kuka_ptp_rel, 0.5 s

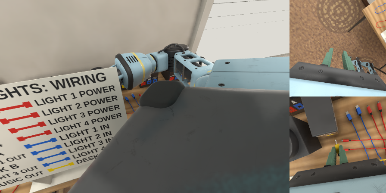R joints 93 54 -80 120 -119 96 -71, 460 -277 116, 20 -19 -96, -70 -71 0, 10. L joints 86 125 -52 118 111 -76 -1, 288 570 332, 35 0 -94, -1 -100 0, 30. Torso joints 436. Base. Head -58 48. Camera 139 -67 565, 36 -57 -74, -85 -53 0

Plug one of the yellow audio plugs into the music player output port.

R: PTP_REL {A1 -1.22, A2 -1.52, A3 -0.88, A4 -2.52, A5 -1.77, A6 -1.56, A7 -0.44}
R: GRIP(0.0)
L: PTP_REL {A1 -0.06, A2 -0.07, A3 0.05, A4 -0.03, A5 -0.03, A6 -0.01, A7 0.04}
